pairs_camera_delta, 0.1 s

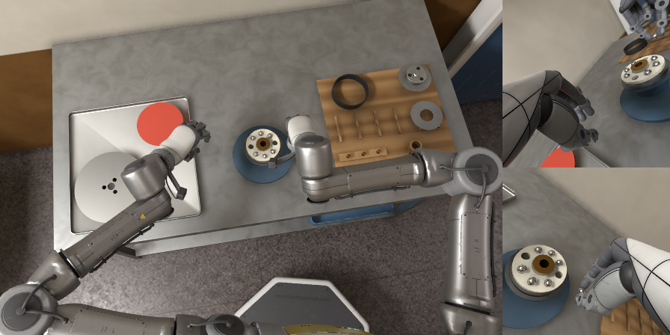R 112 -65 1081, 2 30 95, -9 -95 30, 2, tips 16 37 134, 17 63 135, 7 48 70, -11 45 62. L -139 -63 1095, 19 0 98, -48 87 10, 22, tips 15 -32 134, 25 -70 136, 6 -69 136, -11 -70 131. Base. Camera 1138, -2 -30 -95

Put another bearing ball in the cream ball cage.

R: position x=-57 y=-5 z=-2 rotation rx=+0.3 ry=-0.1 rz=+0.6 grip=-2 thumb thumb_x=+1 thumb_y=+7 thumb_z=-2 index index_x=+1 index_y=-7 index_z=-2 middle middle_x=+0 middle_y=+0 middle_z=+0 ring ring_x=+0 ring_y=+0 ring_z=+0 | L: position x=+0 y=+0 z=+0 thumb thumb_x=+0 thumb_y=+0 thumb_z=+0 index index_x=+0 index_y=+1 index_z=+0 middle middle_x=+0 middle_y=+0 middle_z=+0 ring ring_x=+0 ring_y=+0 ring_z=+0 | base forward=+0 left=+0 turn_left=+0.0
